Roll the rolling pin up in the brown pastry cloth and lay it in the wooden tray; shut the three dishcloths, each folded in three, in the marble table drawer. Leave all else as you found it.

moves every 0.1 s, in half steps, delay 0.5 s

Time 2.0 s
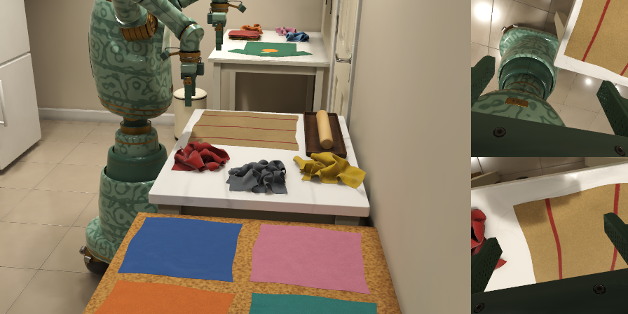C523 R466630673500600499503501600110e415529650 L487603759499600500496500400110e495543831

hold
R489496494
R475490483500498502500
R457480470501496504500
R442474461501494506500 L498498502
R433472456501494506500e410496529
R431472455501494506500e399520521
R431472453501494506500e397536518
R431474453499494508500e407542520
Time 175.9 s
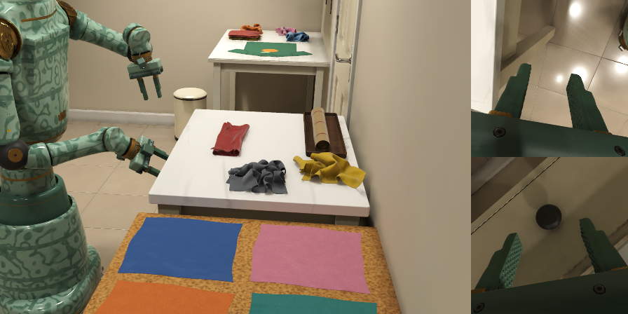C523 R449684656579556524509450586063e344650605 L430638707521598497403521511040e408610775

R513508504500502500497
R519512507
R523516508500500500497
R525518508e525496508
R525516506e527496509
R521514506e522496512
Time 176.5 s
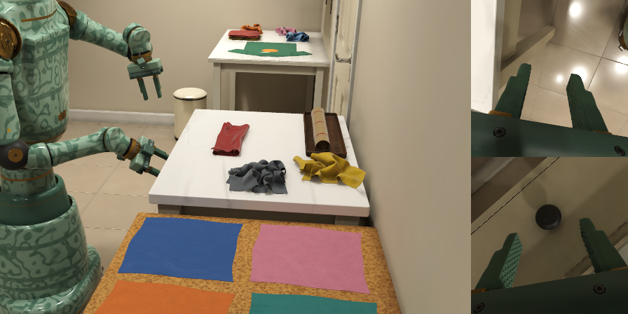C523 R450684656579556524509450586063e345650605 L430638707521598497403521511040e408610775

R519514507500500500496e518496513
R515510507e514498511
R510506504e511498508
R504504501e506500503
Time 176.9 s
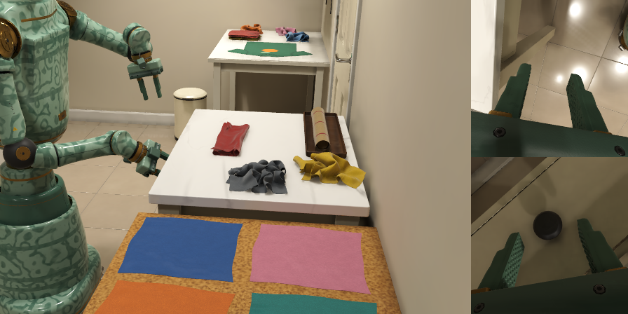C523 R455688658579556524509450586059e349650608 L430638707521598497403521511040e408610775

Re502500500
R500498500
hold
hold
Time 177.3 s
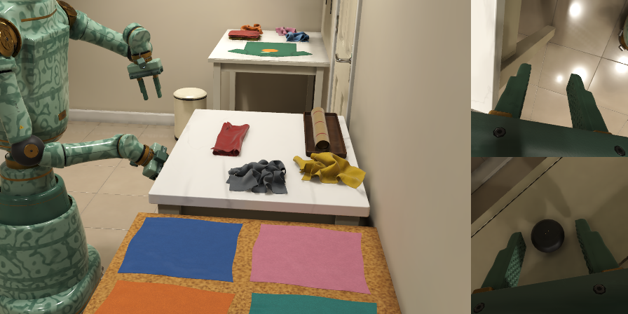C523 R459691659580556524509450586055e354649611 L430638707521598497403521511040e407610775

hold
R500500500500502500460
R498500500500502500460
R498498500500500500460
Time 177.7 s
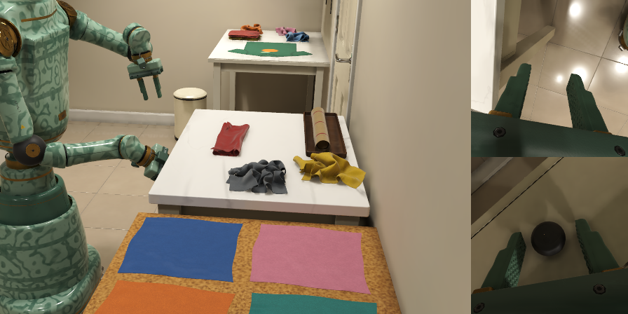C523 R460691659579556524509450586055e354649611 L430638707521598497403521511040e407610775

R497496504500500498490
R497496504500500498490
R497496504500498500490
hold
hold
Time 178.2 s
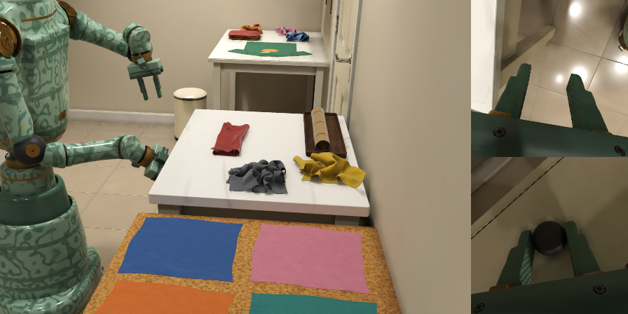C523 R460692659580556523510450586034e354649612 L430638707521598497403521511040e407610775

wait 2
R495496503
R491496505
R483496505
R475496506
R464496506
R452496508
R444498508
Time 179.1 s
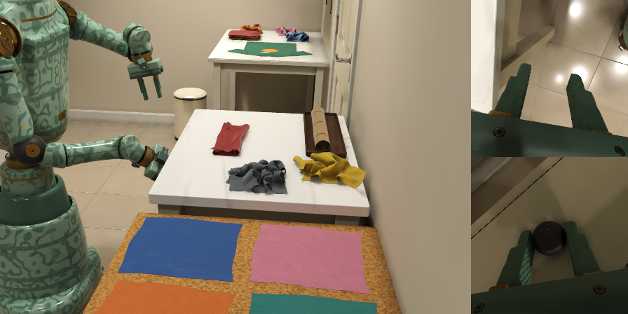C523 R460692659580556523510450586034e354649612 L430638707521598497403521511040e407610775

R444498508
R448498507
R448498507
R446498507
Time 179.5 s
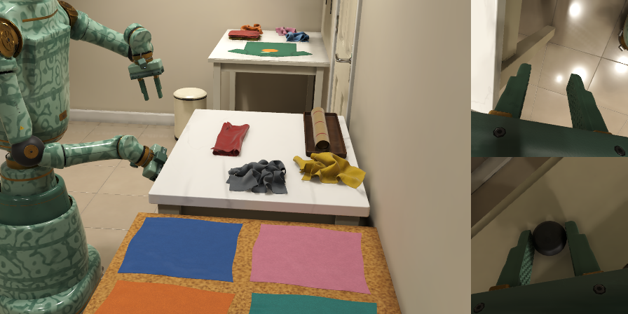C523 R458692659580556523510450586034e352650612 L431639707521598497403521511040e408610775

R446498507
R446498507
R448498505
R446498505
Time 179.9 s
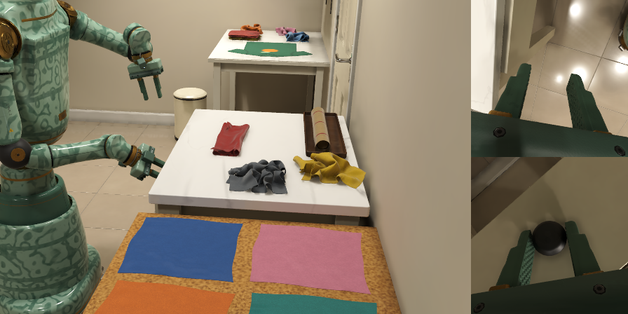C523 R448692660580555523510450586034e342652611 L430639707521598497403521511040e407610775

R446498505502500500500
R446498505
R448498505
R446500505
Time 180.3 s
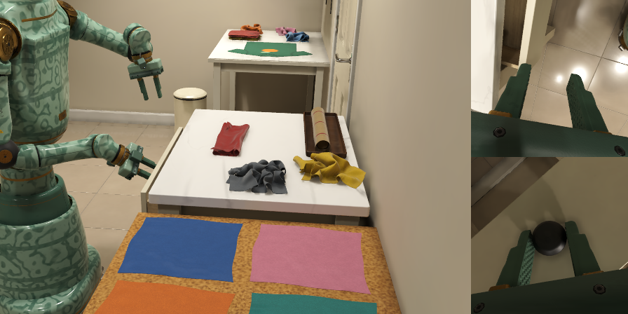C523 R438692661580555523509450586034e332653612 L430639707521598497403521511040e407610775

R444500504
R446500505
R451500503
R459500503
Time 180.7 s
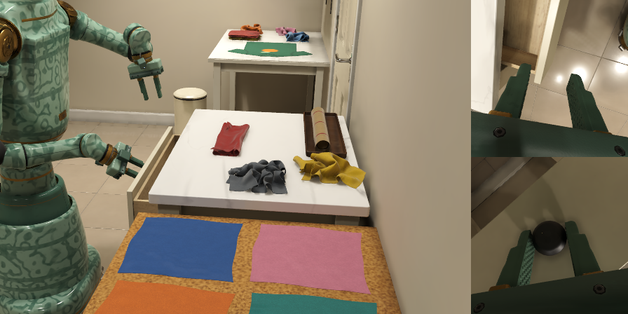C523 R428692662580555523509450586034e323652612 L430639707521598497403521511040e407610775

R465500502
R471500501
R478500500
R482500499
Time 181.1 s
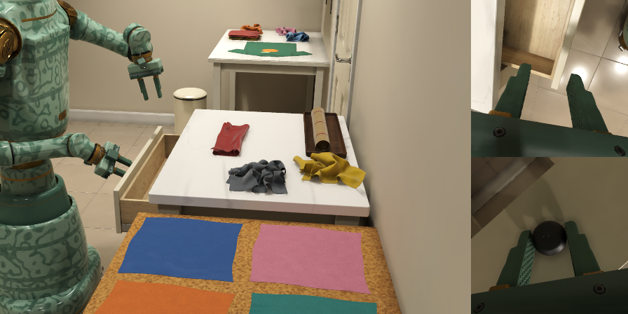C523 R418692663580555523509450586034e313650613 L430638707521598497403521511040e407610775

hold
hold
hold
R486500500
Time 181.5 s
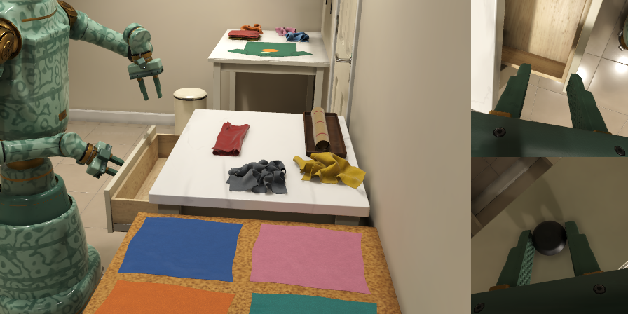C523 R413692664580555523509450586034e308649614 L430639707521598497403521511040e407610775

R478500500
R469500501
R461500501
R457500503
R455500502
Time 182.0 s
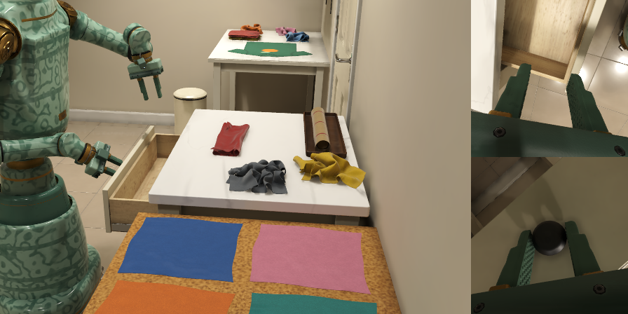C523 R412691664580555523509450586034e307649614 L430639707521598497403521511040e407610775

R455500502
R457500501
R464500500
R472500499
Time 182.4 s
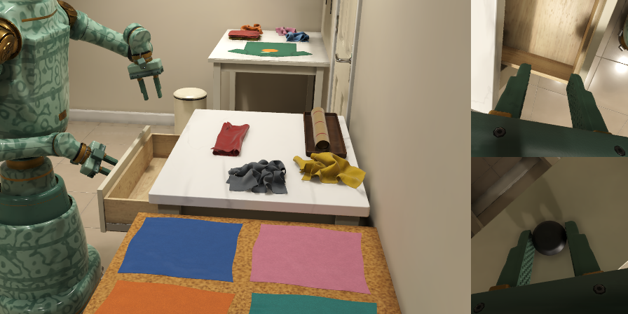C523 R407691665581554524509450586034e303647615 L430639707521598497403521511040e407610775

R478500498
hold
hold
hold
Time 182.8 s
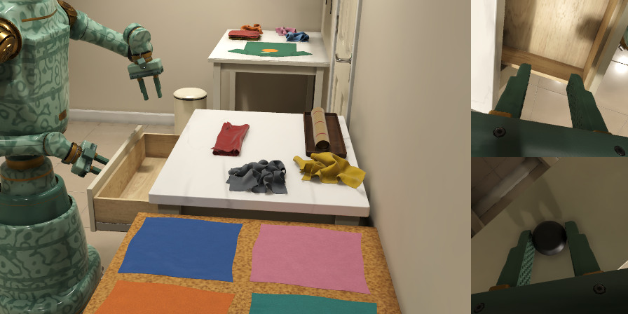C523 R399691666580554524509450586034e296644616 L430639707521598497403521511040e407610775

R498498500500500500500
hold
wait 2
R500500500
hold
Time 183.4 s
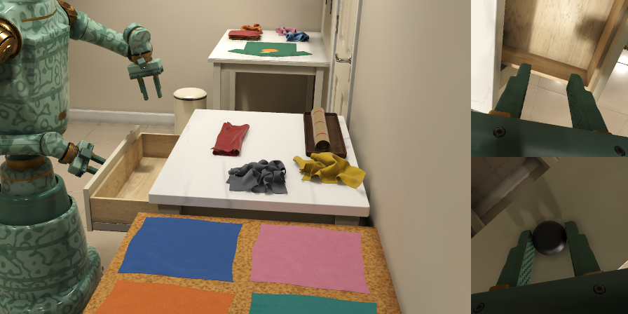C523 R397691666580554524509450586034e293643616 L430639707521598497403521511040e407610775

hold
hold
hold
hold
hold
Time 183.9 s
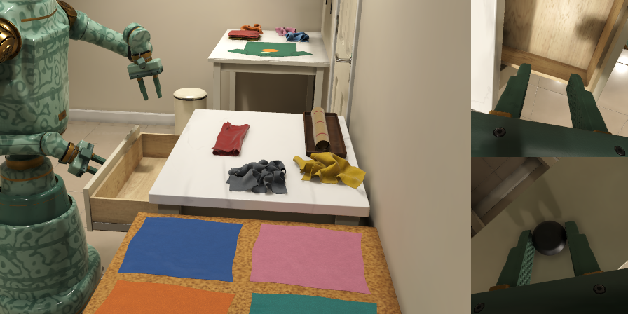C523 R397691666580554524509450586034e294643617 L430638707521598497403521511040e407610775

hold
R500500500500500500521
hold
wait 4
R481490495498500502500
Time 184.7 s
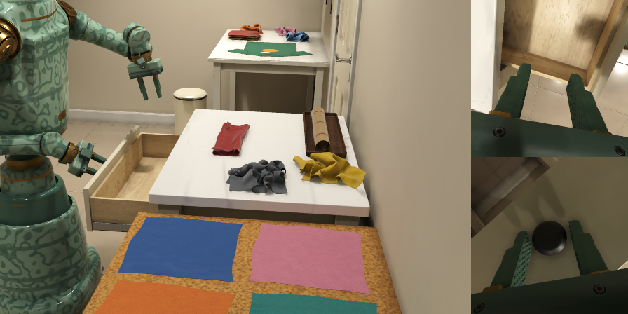C523 R397691666580554524509449586055e294643617 L430638707521598497403521511040e407610775

R463480489497500504500
R469468480501498504500
R484460473505496507500
R496456465506494509500
R503454460508494512500
R507452461508494512500
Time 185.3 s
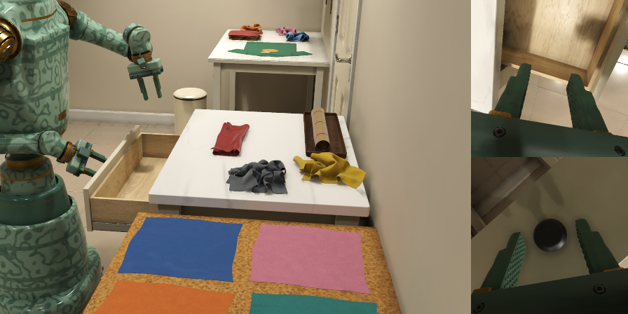C523 R395690665580556523509450586055e292642616 L430638707521598497403521511040e407610775

R511452463506494509497e538490425
R519452463501494508500e542492436
R527454464497494508500e545498451
R533458473493494505500e555506465
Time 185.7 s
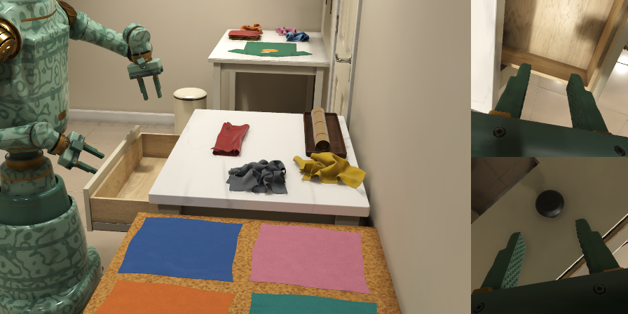C523 R392681658575559528509448585055e290639605 L430638707521598497403521511040e407610775

R535464484489492504497e563514477
R543466489481486503500e575520487
R546470494477482502500
R549474497475480502500
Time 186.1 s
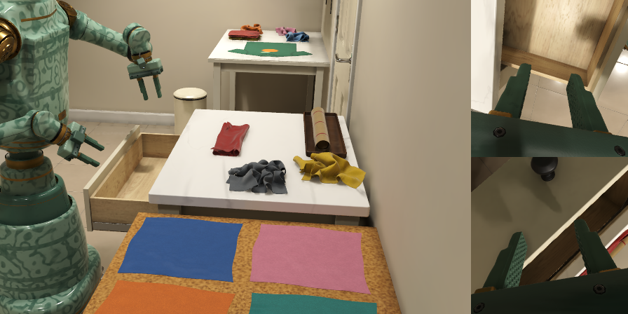C523 R395670650569564533510446584052e298637589 L430638707521598497403521511040e407610775

R551478497473480501500
R554478495473480501500
R552478495475480502497
R550480495475480504500
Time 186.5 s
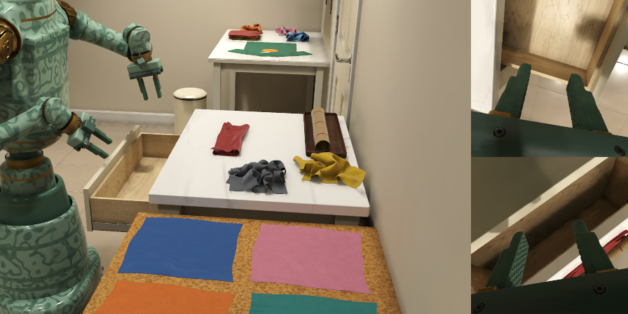C523 R404662646565569531504456590049e312639583 L430638707521598497403521511040e407610775

R547482496475480504500
R543482497477480502500
R539482497477478502500
R533484498481476507500
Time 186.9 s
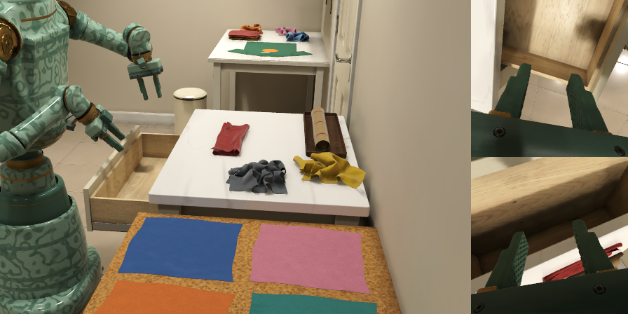C523 R416658645559576527490474596047e332643584 L430638707521598497403521511040e407610775

R531484499484474509500
R531484499486474510500
R530484501486474510500
R528484501484472509500
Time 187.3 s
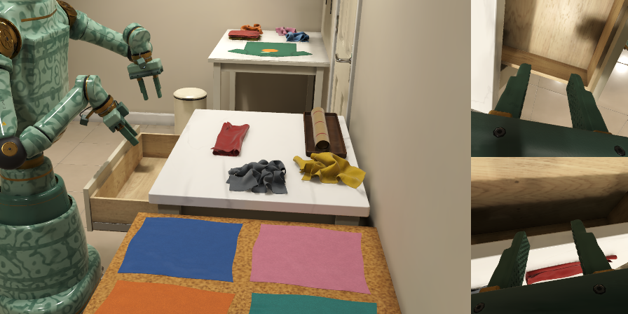C523 R426654644554582521475492596046e350641585 L430638707521598497403521511040e407610775

R528484501484472507500
R526486501486474508500
R524488502486474510500
R524486502486474510500
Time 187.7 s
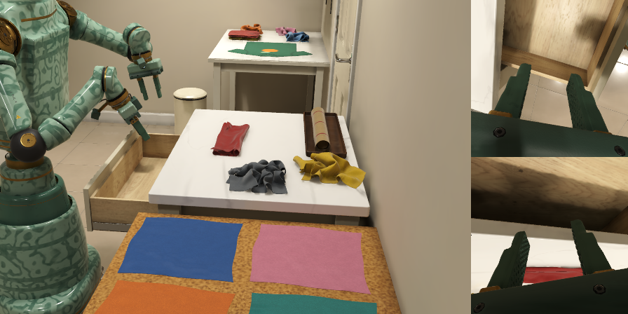C523 R433650644544588520456501590046e364636586 L430638707521598497403521511040e407610775

R524486502486474510500
R522488502484474509500
R520488501484474507500
R520488501484474507500e533476522
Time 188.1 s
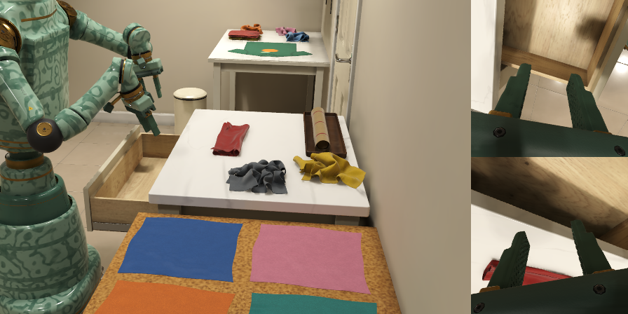C523 R439647644533593518438507578046e375629587 L430638707521598497403521511040e407610775

R518488503484474509500
R515490505486472510500
R516490503486472510500
R512492502486476508500
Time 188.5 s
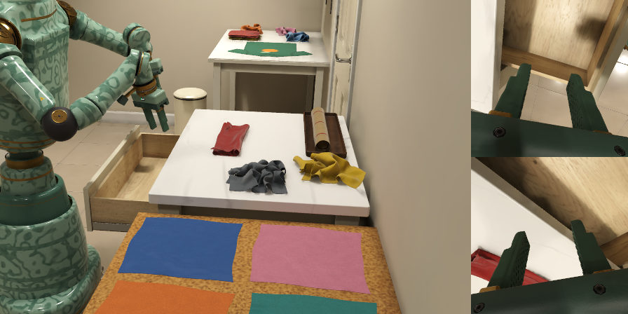C523 R445645644523597513423510563046e385622590 L430638707521598497403521511040e407610775

R510494504489480506500
R506496503491484505500
R504496503493488503500
R500498500496494501500
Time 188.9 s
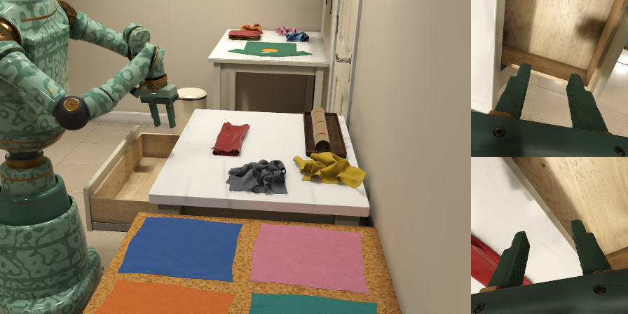C523 R449643645513599506411509544046e393616595 L430638707521598497403521511040e407610775

hold
hold
R500498500
hold
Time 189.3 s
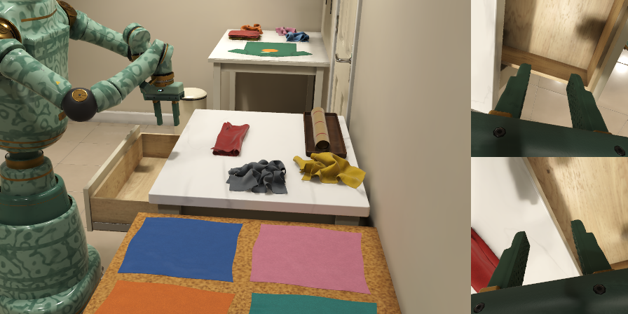C523 R451642646508600500405508529046e397611599 L430638707521598497403521511040e407610775

B502500500
B505499500
B509498500
B513497500
B516497501
B519497501
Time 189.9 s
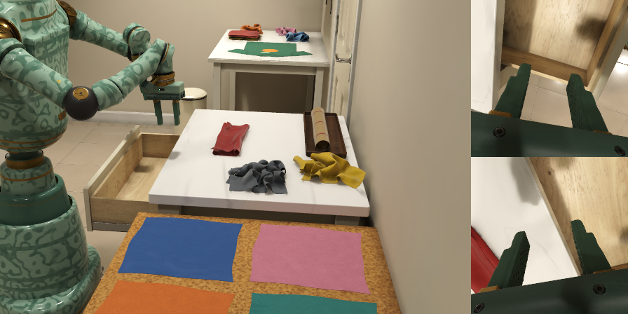C523 R451641646508600498404508528046e398610599 L430638707521598497403521511040e407610775

B521496500
B522495500
B523495501
B523496501
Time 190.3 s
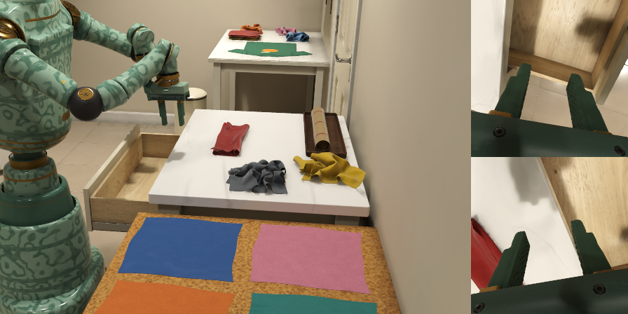C523 R456641644508600498404508528046e402610598 L435638705521598497403521511040e411610774

B522496501
B521496500
B519496500
B516497501
